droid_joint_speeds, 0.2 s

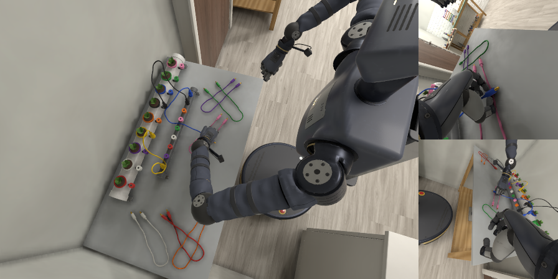R joints 50 89 -91 126 94 -28 -49, 308 -280 140, 0 0 -100, 34 94 0, 12, tips 18 28 107, 18 66 108, 6 44 74, -10 41 66, -21 39 60. L joints 60 36 -107 84 101 -22 -73, 468 89 2, 24 -3 -97, 14 99 0, 7, tips 18 -31 107, 18 -63 108, 6 -43 74, -10 -40 66, -21 -39 60. Torso joints 781. Base. Camera 251 413 1106, 19 -28 -94, -90 -42 -5

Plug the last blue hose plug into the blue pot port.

[0.00, 0.00, 0.00, 0.00, 0.00, 0.00, 0.00, 0.88, 0.000, 0.000, 0.000, 0.000, 0.000, 0.000, 0.000, 0.000, 0.000, 0.000, 0.000, 0.000, 0.000, 0.000, 0.000, 0.00, 0.00, 0.00, 0.00, 0.00, 0.00, 0.00, 0.99, 0.000, -0.024, -0.001, 0.002, 0.021, -0.002, 0.000, 0.000, 0.000, 0.000, 0.000, 0.000, 0.000, 0.000, 0.000, 0.000, 0.000, 0.000, 0.00]
